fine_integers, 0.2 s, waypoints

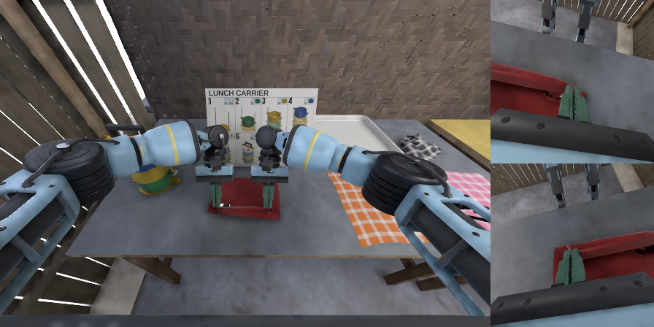R 469 -72 842, -64 2 -77, 1 100 2, 2. L 472 92 842, -64 -2 -77, -1 100 -2, 2. Base. Head 0 46. Camera 197 0 1305, 70 0 -72, 0 -100 0
46919,-7209,84160,11,-24444,-325,167,47240,9239,84150,22,-24512,285,196,0,0,0,10,7987

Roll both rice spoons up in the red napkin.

47351,-7386,83733,34,-24096,-71,0,47567,9421,83727,18,-24215,68,0,-5,-1,0,7,7987
